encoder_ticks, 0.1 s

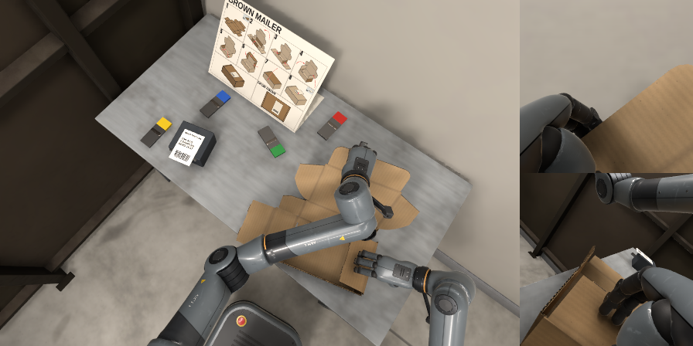R joints 28 36 -15 100 92 -90 -58, 526 -117 900, -3 24 -97, -13 96 25, 51, tips 17 13 124, 27 80 125, 6 81 125, -16 81 121. L joints 54 13 -32 77 1 -78 50, 750 59 1023, 28 4 -96, -95 -13 -28, 40, tips 17 -18 123, 26 -75 125, 6 -75 124, -13 -40 66. Torso joints 630. Base. Camera 359 163 1827, 28 14 -95, 49 -87 1
2369,2453,1876,3190,3090,1026,1391,51,17,13,124,27,80,125,6,81,125,-16,81,121,2667,2199,1688,2925,2057,1155,2616,40,17,-18,123,26,-75,125,6,-75,124,-13,-40,66,630,0,0,2048

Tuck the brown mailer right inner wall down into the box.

2369,2454,1874,3189,3087,1025,1391,51,17,13,124,27,80,125,6,79,125,-16,81,121,2636,2199,1693,3029,2043,1073,2610,40,17,-19,123,26,-74,125,6,-74,124,-13,-40,66,630,0,0,2048
